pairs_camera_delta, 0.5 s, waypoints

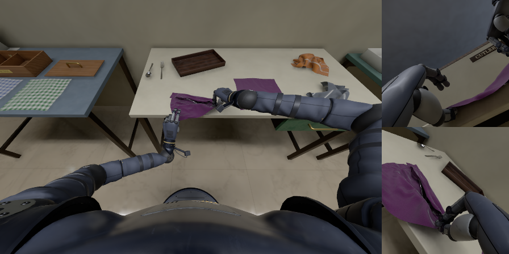R 130 -122 673, -11 32 94, -42 -87 25, 0, tips 14 42 125, 25 45 124, 7 52 126, -10 43 56, -22 42 51. L -67 -64 682, 20 -78 60, -1 61 79, 42, tips 16 -21 124, 23 -78 125, 6 -78 125, -10 -40 65, -21 -39 58. Base. Head 0 57. Camera 1403, 0 -54 -84

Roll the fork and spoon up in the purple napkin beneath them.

R: position x=+0 y=+0 z=+0 thumb thumb_x=+5 thumb_y=+29 thumb_z=-14 index index_x=-6 index_y=-10 index_z=-5 middle middle_x=-3 middle_y=-17 middle_z=-9 ring ring_x=+0 ring_y=+0 ring_z=+0 little little_x=+1 little_y=-1 little_z=+1 | L: position x=+0 y=+3 z=+5 grip=-18 thumb thumb_x=+0 thumb_y=-8 thumb_z=-1 index index_x=+0 index_y=+9 index_z=+0 middle middle_x=+0 middle_y=+8 middle_z=+0 ring ring_x=+0 ring_y=+0 ring_z=+0 little little_x=+0 little_y=+0 little_z=+1 | base forward=+0 left=+0 turn_left=+0.0
